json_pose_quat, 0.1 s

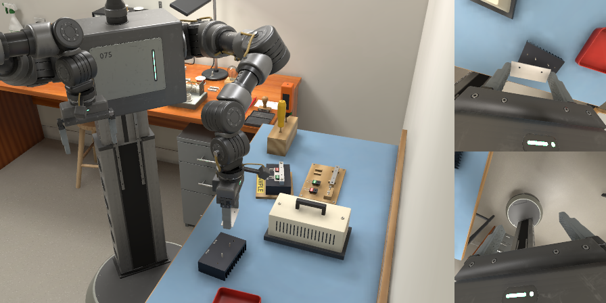R 346 -174 308, 0 0 -100, 0 -100 0, 110. L 581 119 138, -1 1 -100, 77 -63 -1, 75. Base. Camera 1478 -300 941, -77 35 -52, 42 91 -1
{"right": {"position": [0.346, -0.174, 0.308], "rotation": [0.001, -1.000, 0.000, -0.001], "gripper": 0.110}, "left": {"position": [0.581, 0.119, 0.138], "rotation": [0.004, -0.903, -0.429, 0.002], "gripper": 0.075}, "base": [0.000, 0.000, 0.000]}

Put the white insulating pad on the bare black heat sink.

{"right": {"position": [0.346, -0.173, 0.308]}, "left": {"position": [0.599, 0.092, 0.100], "rotation": [0.003, -0.942, -0.337, -0.002], "gripper": 0.069}}
